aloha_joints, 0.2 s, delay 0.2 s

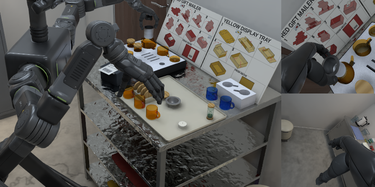R joints 110 63 -58 99 -96 107 -148, 428 -355 416, 0 0 -100, 100 0 0, 96, tips 15 -12 123, 21 106 124, 4 106 125, -13 107 122, -28 104 102. L joints 84 100 -79 66 99 -53 -13, 338 766 161, 6 2 -100, -92 -39 -6, 62, tips 15 -8 124, 23 -85 125, 6 -85 126, -10 -41 61, -22 -40 55. Torso joints 307. Base. Camera 550 -1325 1036, -10 84 -53, 99 12 0
[1.459, 1.738, -1.386, 1.150, 1.726, -0.926, -0.235, 0.64, 0.015, -0.008, 0.124, 0.023, -0.085, 0.125, 0.006, -0.085, 0.126, -0.010, -0.041, 0.061, -0.022, -0.040, 0.055, 1.928, 1.106, -1.012, 1.721, -1.679, 1.859, -2.584, 1.00, 0.015, -0.012, 0.123, 0.021, 0.106, 0.124, 0.004, 0.106, 0.125, -0.013, 0.107, 0.122, -0.028, 0.104, 0.102, 0.307, 0.000, 0.000, 0.000]

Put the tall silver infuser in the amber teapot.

[1.457, 1.729, -1.392, 1.123, 1.738, -0.923, -0.250, 0.49, 0.016, -0.013, 0.124, 0.023, -0.082, 0.125, 0.006, -0.083, 0.125, -0.010, -0.041, 0.061, -0.021, -0.040, 0.055, 1.928, 1.106, -1.012, 1.720, -1.679, 1.860, -2.584, 1.00, 0.015, -0.012, 0.123, 0.021, 0.106, 0.124, 0.004, 0.106, 0.125, -0.013, 0.107, 0.122, -0.028, 0.104, 0.102, 0.307, 0.000, 0.000, 0.000]
